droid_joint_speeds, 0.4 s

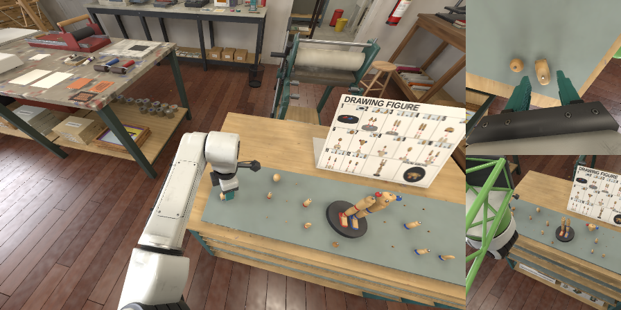R joints -75 59 83 89 -58 -95 -117, 767 213 908, 0 0 -100, -95 -30 0, 48. Torso joints 508. Base. Camera 517 194 1422, 62 -1 -79, -1 -100 0

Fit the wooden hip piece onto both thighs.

[0.01, -0.11, 0.03, -0.12, 0.11, 0.11, -0.01, 0.48, 0.000, 0.000, 0.000, 0.000]
